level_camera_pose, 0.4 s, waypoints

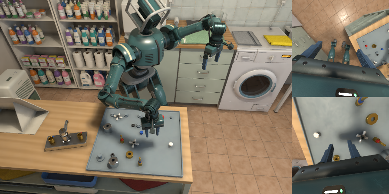R 15 865 653, 0 100 1, -98 0 -22, 45. L 360 645 984, 0 100 0, -75 0 -66, 110. Base. Camera 1837, -1 68 74, 100 2 0
R504716413500600501402500478045 L590661496500600500425500434110 B500500500

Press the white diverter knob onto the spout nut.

R529723412500600500425500434045
